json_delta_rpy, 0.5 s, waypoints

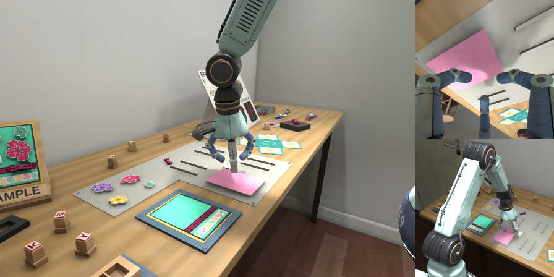R 436 -95 39, -7 -18 -98, 40 -91 14, 48, tips 0 -33 135, 28 15 132, -27 15 133. Base. Camera 247 502 308, 38 -87 -31, -91 -41 2

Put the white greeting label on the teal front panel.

{"arm": {"position": {"x": 25.3, "y": -60.9, "z": -14.2}, "rotation": {"roll": 0.2, "pitch": 3.8, "yaw": 28.4}, "thumb": {"thumb_x": 0.0, "thumb_y": 1.1, "thumb_z": -2.0}, "index": {"index_x": 0.8, "index_y": 0.3, "index_z": 0.1}, "middle": {"middle_x": -0.6, "middle_y": 0.2, "middle_z": 0.5}}, "base": {"forward": -0.1, "left": 0.0, "turn_left": 0.0}}
